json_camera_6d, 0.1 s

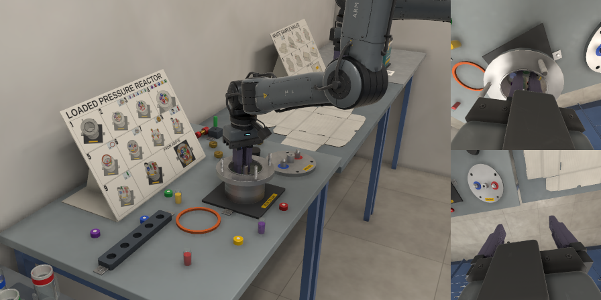R 355 -252 1491, -1 90 43, 47 -38 80, 94. L 44 47 1322, -1 90 43, 91 -17 38, 15. Base. Camera 1510, 1 -90 -43
{"right": {"position": [0.355, -0.252, 1.491], "rotation": [-0.883, -0.210, 0.419, 0.469, -0.376, 0.800], "gripper": 0.094}, "left": {"position": [0.044, 0.047, 1.322], "rotation": [-0.414, -0.395, 0.820, 0.910, -0.169, 0.378], "gripper": 0.015}, "base": [0.000, 0.000, 0.000]}

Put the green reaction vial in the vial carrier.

{"right": {"position": [0.355, -0.252, 1.490], "rotation": [-0.883, -0.210, 0.419, 0.469, -0.376, 0.800], "gripper": 0.094}, "left": {"position": [0.045, 0.027, 1.313], "rotation": [-0.414, -0.395, 0.820, 0.910, -0.170, 0.377], "gripper": 0.034}, "base": [0.000, 0.000, 0.000]}
